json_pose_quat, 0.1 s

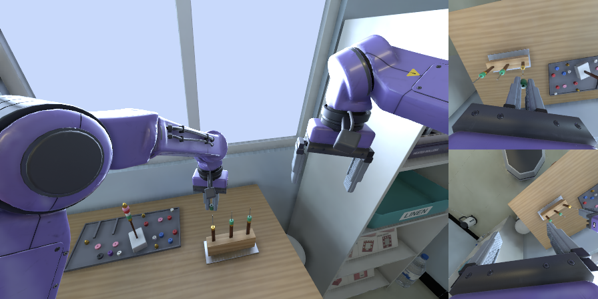R 478 -101 448, 0 0 -100, 0 100 0, 94. L 531 160 251, 0 0 -100, -12 99 0, 14. Base. Camera 138 21 699, 83 21 -51, 24 -97 0
{"right": {"position": [0.478, -0.101, 0.448], "rotation": [0.001, 0.002, 1.000, 0.002], "gripper": 0.094}, "left": {"position": [0.531, 0.160, 0.251], "rotation": [0.000, 0.062, -0.998, -0.002], "gripper": 0.014}, "base": [0.000, 0.000, 0.000]}

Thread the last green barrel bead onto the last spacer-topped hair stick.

{"right": {"position": [0.478, -0.100, 0.449]}, "left": {"position": [0.532, 0.155, 0.247], "rotation": [0.000, 0.062, -0.998, 0.002], "gripper": 0.000}}
